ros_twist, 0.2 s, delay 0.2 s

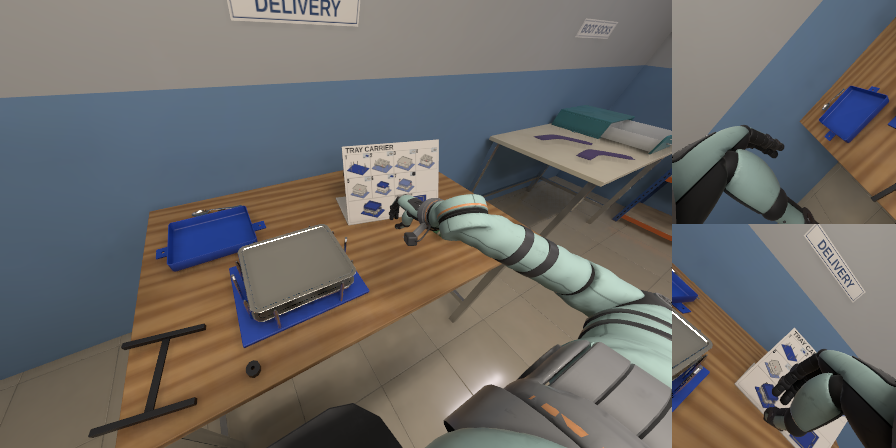R 427 -388 240, 34 -6 -94, 93 -16 34, 13, tips 13 26 104, 18 52 106, 3 52 105. L 463 307 471, 0 0 -100, -100 0 0, 81, tips 13 10 103, 18 -89 104, 3 -90 105. Base. Head -27 37. Camera 123 -43 614, 64 -36 -68, -45 -89 5

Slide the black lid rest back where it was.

right_twist: {linear: {x: 0.003, y: 0.011, z: 0.004}, angular: {x: 0.00, y: 0.00, z: 0.00}}
right_gripper: {position: 0.013}
right_thumb: {thumb_x: 0.000, thumb_y: 0.000, thumb_z: 0.000}
right_index: {index_x: 0.000, index_y: 0.000, index_z: 0.000}
right_middle: {middle_x: 0.000, middle_y: 0.000, middle_z: 0.000}
left_twist: {linear: {x: 0.004, y: 0.013, z: -0.004}, angular: {x: 0.00, y: 0.00, z: 0.00}}
left_gripper: {position: 0.081}
left_thumb: {thumb_x: 0.000, thumb_y: 0.000, thumb_z: 0.000}
left_index: {index_x: 0.000, index_y: 0.000, index_z: 0.000}
left_middle: {middle_x: 0.000, middle_y: 0.000, middle_z: 0.000}
cmd_vel: {linear: {x: 0.001, y: 0.002}, angular: {z: 0.00}}
head: {pan: 0.00, tilt: 0.00}
